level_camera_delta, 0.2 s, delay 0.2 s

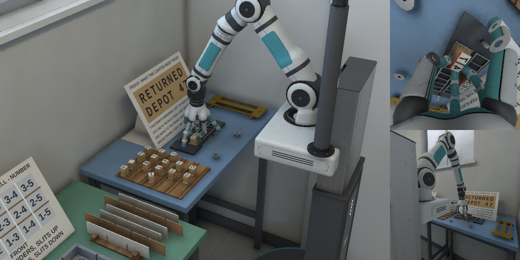R -1 1171 1915, 1 100 4, -58 -3 81, 20, tips 0 -18 147, 89 -29 145, 12 16 148, -10 13 146, -96 -31 143. Base. Camera 1220, 0 51 86, 100 1 0

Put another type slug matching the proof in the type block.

R500500500500500500504t500498500i501499499m501501500r499502500l499500500 B500500500
